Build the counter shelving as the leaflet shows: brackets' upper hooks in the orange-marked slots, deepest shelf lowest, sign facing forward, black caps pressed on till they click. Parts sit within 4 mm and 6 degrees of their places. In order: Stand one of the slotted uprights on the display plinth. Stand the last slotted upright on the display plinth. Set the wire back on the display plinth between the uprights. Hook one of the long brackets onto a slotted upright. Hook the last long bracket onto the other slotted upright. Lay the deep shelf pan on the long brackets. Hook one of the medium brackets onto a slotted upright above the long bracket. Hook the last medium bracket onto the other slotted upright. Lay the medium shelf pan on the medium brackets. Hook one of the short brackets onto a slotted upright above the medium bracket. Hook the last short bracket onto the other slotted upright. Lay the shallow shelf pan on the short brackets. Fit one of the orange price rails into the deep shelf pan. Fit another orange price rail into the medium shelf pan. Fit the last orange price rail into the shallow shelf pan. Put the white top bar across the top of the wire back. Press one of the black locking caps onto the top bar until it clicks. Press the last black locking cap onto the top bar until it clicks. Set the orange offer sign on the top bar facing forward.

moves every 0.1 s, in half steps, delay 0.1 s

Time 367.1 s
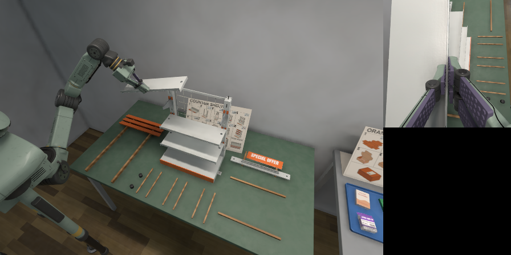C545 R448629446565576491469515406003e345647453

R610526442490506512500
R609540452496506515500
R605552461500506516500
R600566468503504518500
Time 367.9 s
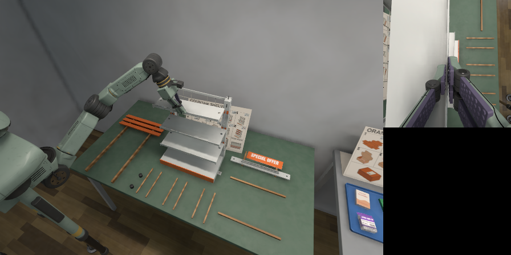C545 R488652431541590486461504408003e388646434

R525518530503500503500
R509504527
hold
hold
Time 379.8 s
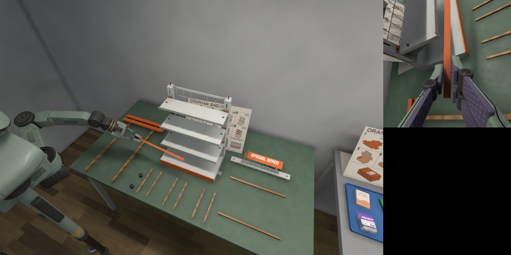C545 R420712441574567502460546421010e288663445

R613506453456486531500e671486579
R615512468454496531500e667522570
R597514486461504522500
R579512499468506516500
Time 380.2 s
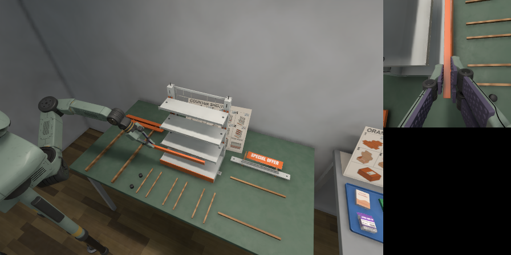C545 R443713432557581484461510409010e322664459

R555508518481504509500
R533502530
R515500527
R504500514
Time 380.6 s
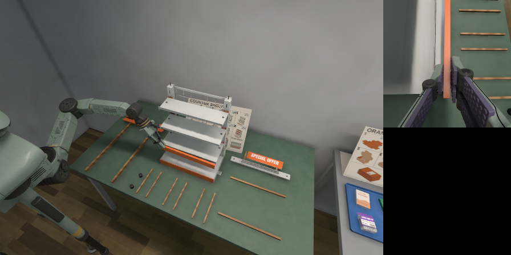C545 R453715436551582473458496409010e332669462

hold
hold
R500498500
R499498502501498496500
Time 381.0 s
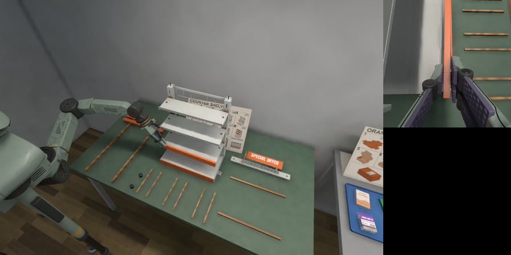C545 R454715437552581473458497409010e332669462

R501498504504498495500
R501498504503498497500
hold
hold
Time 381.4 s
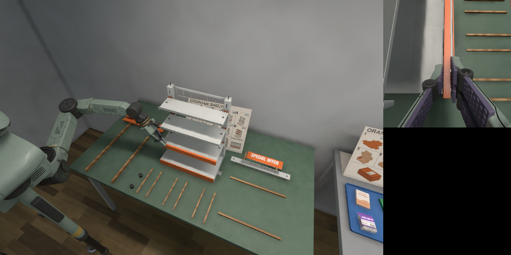C545 R454714437553581476459499409010e331668462

hold
R496500505
R492500512
R496500515501498498500
R501502511501496498500
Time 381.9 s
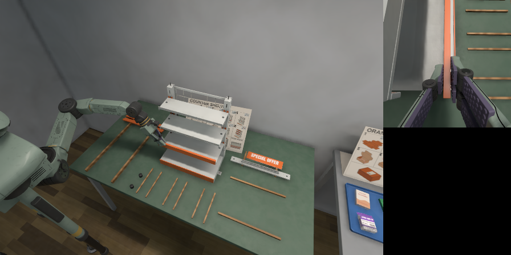C545 R453714440554581476460500408010e330669462

R503510505499498498500
R503514503499498496500
R509512498499498496500
R514506496
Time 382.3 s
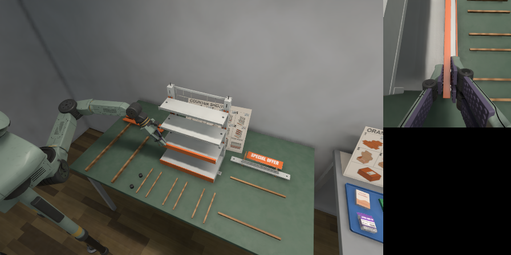C545 R454717440556579476460500408010e330671462

R513504497500498500500
R506506500
R501506502501498502500
R499508504503500505500
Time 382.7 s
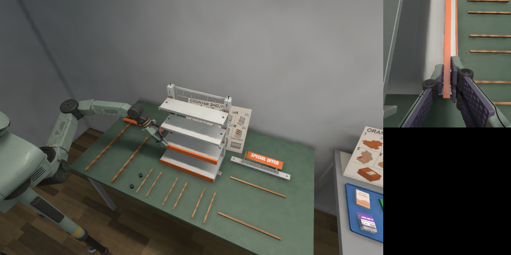C545 R455718439555580476460500408010e332671462

R497504503
R497504503
hold
hold
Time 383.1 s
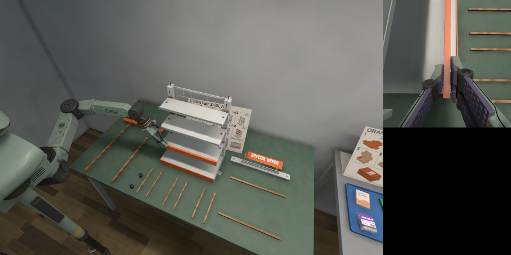C545 R455718439554581476460500408010e332670462

hold
R499502502501500502510
R499502502501500502508
hold
hold
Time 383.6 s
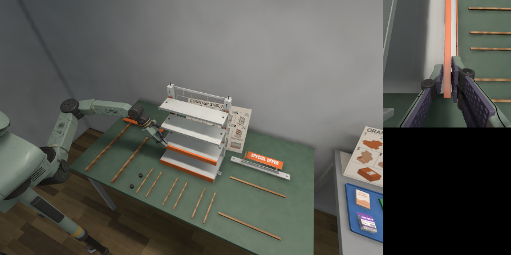C545 R455718439553581477460500408017e332670462

R495494503
R486482506
R479472507
R479472507
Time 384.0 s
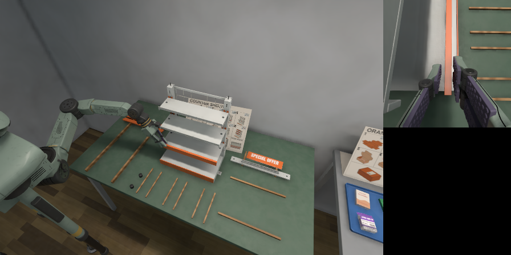C545 R453716440553581477460500408018e330669462

R486480504
hold
hold
hold
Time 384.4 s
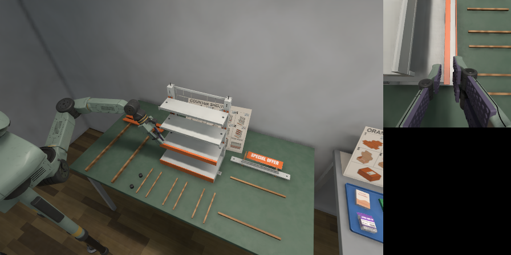C545 R451712441553581477460500408018e328668461

hold
R478492511505500495500
R455484520513502489500
R427474531523502484500
R412470540528502481500
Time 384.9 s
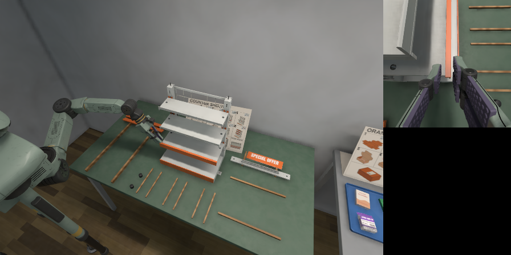C545 R444710444557580482460508409018e316667459

R399470548531502480500
R392474553533504478500
R390480560536504477500
R390484565535502479500
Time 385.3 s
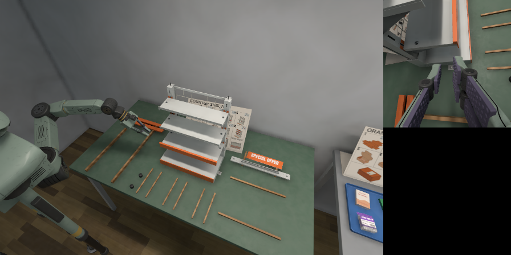C545 R423704454569572499462536415018e287674448

R398494569535500481500
R399504578536500481500
R406520584533500484500
R412530590533498486500
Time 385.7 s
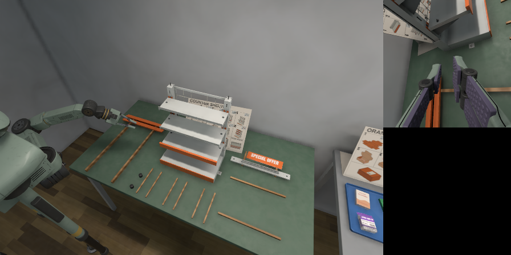C545 R401704469579559516468561428018e267691432

R418540591530498488500
R423544590530496490500
R427550590529496492500
R427552590529496492500
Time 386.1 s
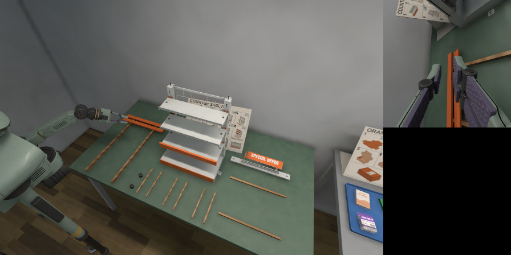C545 R384712489583547529476578443018e261711420

R428554592527494491500
R431556591527494493500
R433556589527494493500
R433556589527494493500
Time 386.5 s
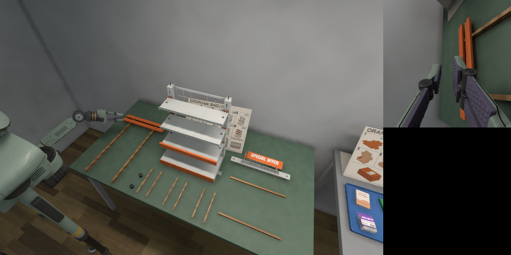C545 R369723508585535540483590459018e265729414

R443550577523494494500
R455542564518496495500
R465534550515496498500
R475524537511496499500
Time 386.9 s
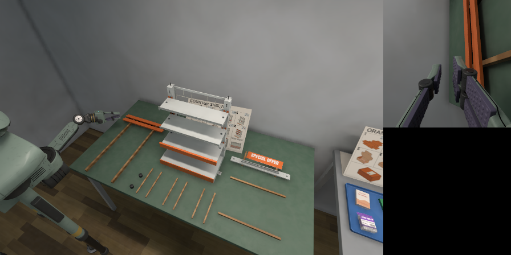C545 R358733523585524547488595473018e272740413

R484514520507498498500
hold
R499500502
hold
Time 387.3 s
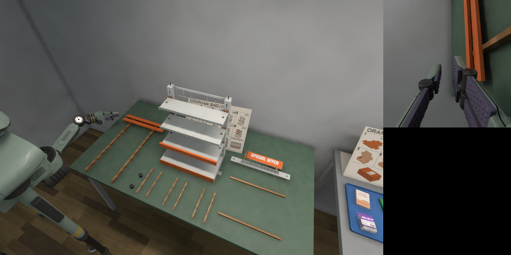C545 R355736527585521548490597477018e274742414

R502504501
R504522501
R507546504
R509568505499498502500
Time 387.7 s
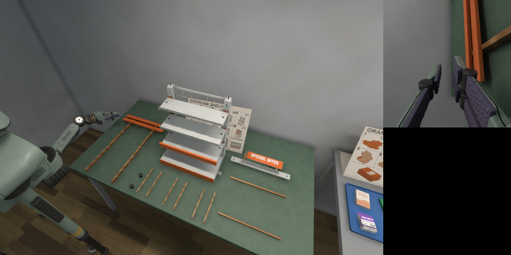C545 R356739527585521549490597477018e276745413

R511578505
R514568508
R521554512
R525530515
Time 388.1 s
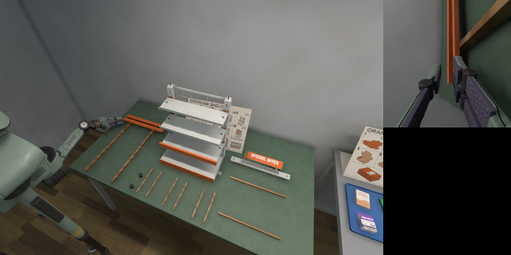C545 R359754529584521549489597476018e281750413

R525514515
R523506515
R523506513
R514504508
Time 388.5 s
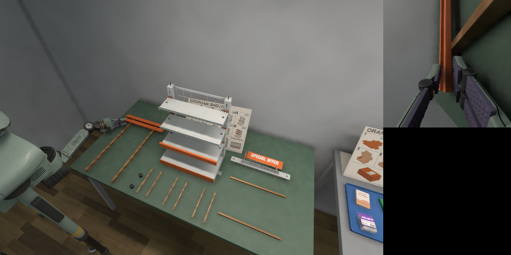C545 R364757532584522549489597476018e284750417

hold
hold
R498498499500500500482
R500500500
hold
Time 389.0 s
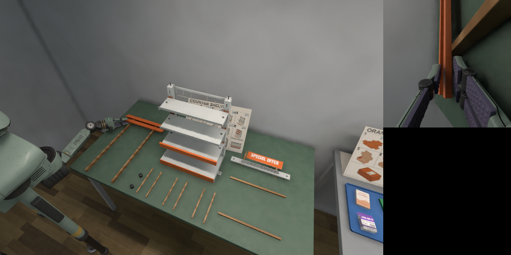C545 R365757533584522549489597476018e284750417

hold
hold
hold
hold
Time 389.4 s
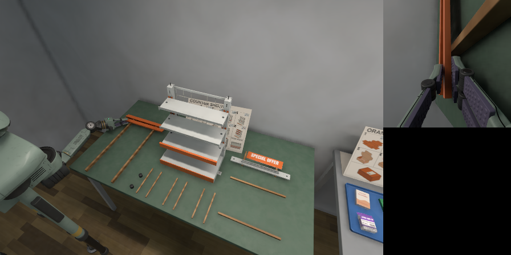C545 R365757533584522549489597476012e284750417

hold
hold
hold
R500504500
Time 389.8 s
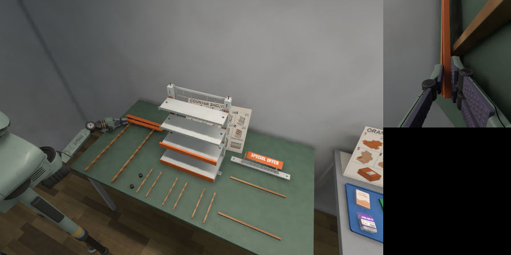C545 R365756533584521549490597477010e285751417

R500492500
R500478500
R500458500
R498448499
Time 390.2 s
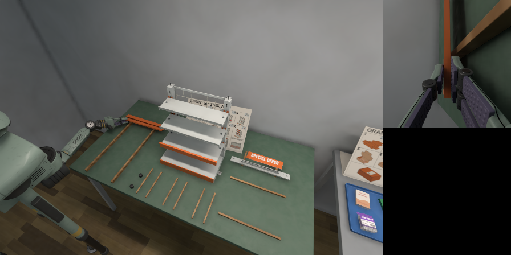C545 R365752533584522549489596476010e283748418

R500454500
R500466500
R501480498
R500492500501500498500
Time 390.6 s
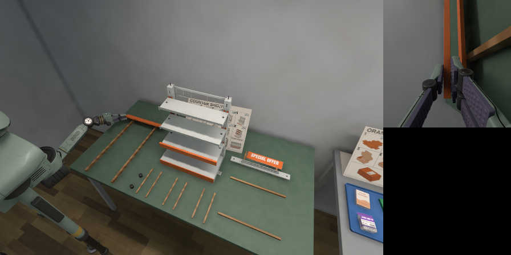C545 R365745532584522549488596476010e280745419

hold
hold
R496488484491502502500e477476502
R493474467482506505500e460454501
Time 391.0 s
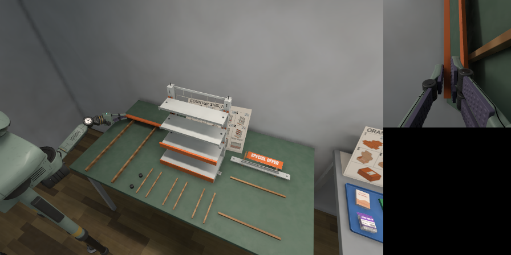C545 R365744532585523548489596475010e279743419

R490454445473510509500e446432501
R496444426465514513500e445418503
R505434410458514515500
R514428400456512515500
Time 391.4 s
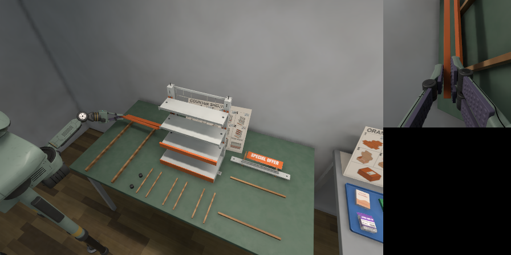C545 R364733517585540535478586455010e267727420

R527428397459510513500
R537432398465508513500
R549434400468506512500
R557436402470504510500
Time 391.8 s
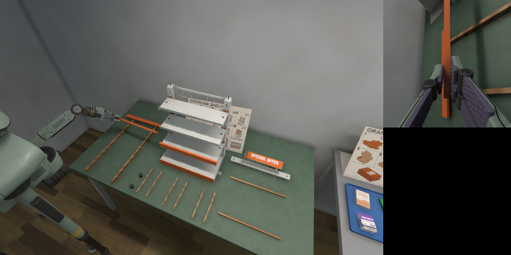C545 R371719496581555518468569435010e261707421

R561440407477502508500
R569444409479502507500
R577446410479500509500
R582450415479498509500e530406540
